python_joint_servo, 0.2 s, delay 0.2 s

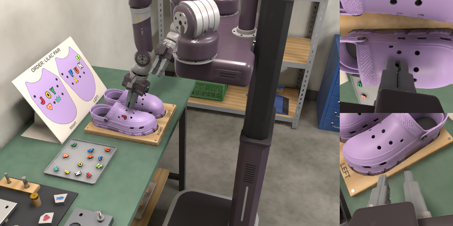R joints 34 43 71 72 -95 -44 -13, 327 -184 141, 28 65 -70, 94 -33 7, 24. L joints -35 44 56 83 44 -20 -108, 352 47 118, 29 9 -95, -94 18 -27, 6. Torso joints 928. Base. Camera -174 1099 903, 26 -77 -58, -95 -31 -1
right.servo_j([0.589, 0.753, 1.231, 1.257, -1.656, -0.776, -0.234])
right.gripper.move(0.024)
left.servo_j([-0.607, 0.768, 0.983, 1.453, 0.762, -0.349, -1.891])
left.gripper.move(0.006)
torso.move(0.928)
base.move(0.000, 0.000, 0.000)

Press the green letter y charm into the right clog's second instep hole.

right.servo_j([0.581, 0.747, 1.232, 1.260, -1.649, -0.773, -0.231])
left.servo_j([-0.533, 0.942, 0.682, 1.561, 0.998, -0.199, -2.162])
left.gripper.move(0.008)
torso.move(0.927)
